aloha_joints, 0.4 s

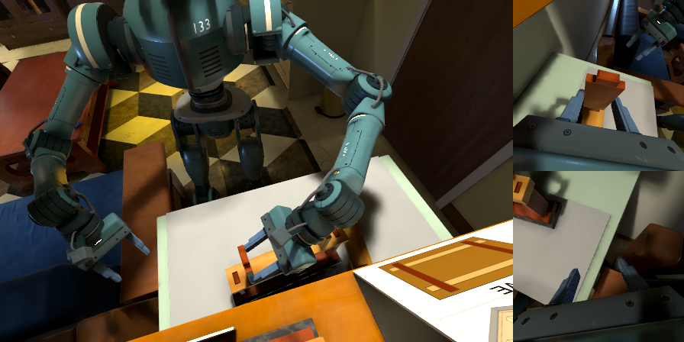R joints 47 39 -44 96 -120 80 -6, 545 -176 141, 32 31 -90, 71 -71 1, 70. L joints 71 41 -71 76 -68 58 -53, 592 123 223, 20 -74 -64, -96 -27 0, 49. Torso joints 442. Base. Camera 710 155 705, -57 -1 -82, 8 99 -7
[1.248, 0.720, -1.232, 1.325, -1.179, 1.016, -0.917, 0.45, 0.816, 0.672, -0.776, 1.674, -2.092, 1.395, -0.099, 0.63, 0.442, 0.000, 0.000, 0.000]

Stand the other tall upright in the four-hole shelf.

[1.213, 0.730, -1.236, 1.349, -1.187, 0.985, -0.926, 0.36, 0.816, 0.672, -0.775, 1.675, -2.092, 1.396, -0.098, 0.63, 0.442, 0.000, 0.000, 0.000]
